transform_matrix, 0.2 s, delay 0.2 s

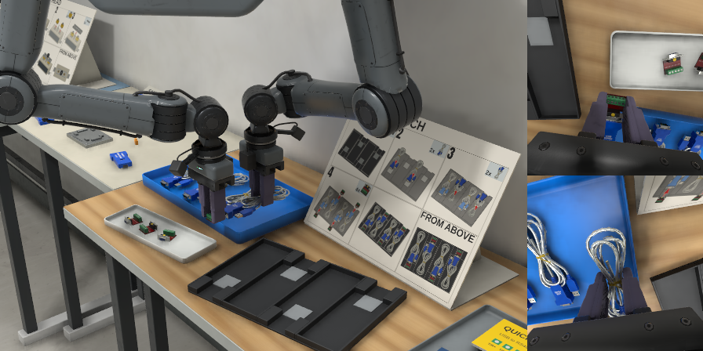R 227 -62 922, -1 1 -100, -65 -76 0, 24. L 126 19 929, 0 0 -100, 63 78 0, 25. Base. Camera -1198 -392 1645, 89 20 -42, 21 -98 -3
right matrix: 0.759 -0.652 -0.006 0.227 -0.651 -0.759 0.006 -0.062 -0.008 0.000 -1.000 0.922; gripper: 0.024
left matrix: -0.780 0.626 0.001 0.126 0.626 0.780 0.004 0.019 0.002 0.004 -1.000 0.929; gripper: 0.025
base: 0.000 0.000 0.000

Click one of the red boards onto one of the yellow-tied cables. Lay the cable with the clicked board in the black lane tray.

right matrix: 0.758 -0.652 -0.003 0.229 -0.652 -0.758 0.004 -0.063 -0.005 -0.001 -1.000 0.922; gripper: 0.000
left matrix: -0.780 0.626 -0.007 0.127 0.626 0.780 0.006 0.018 0.009 0.000 -1.000 0.929; gripper: 0.044
